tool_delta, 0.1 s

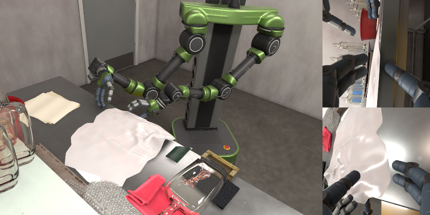R -222 600 938, 14 59 -80, -64 67 38, 49, tips 0 -34 145, 12 33 147, -12 33 147. L -100 642 925, -90 0 -43, 0 100 0, 26, tips 0 22 146, 12 -21 147, -12 -21 147. Camera 1403, 4 55 84, 100 -7 0

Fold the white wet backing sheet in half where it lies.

R500500500500500500499t500500501i500500500m500500500 L500499500500500500490t500494500i500505500m500505500
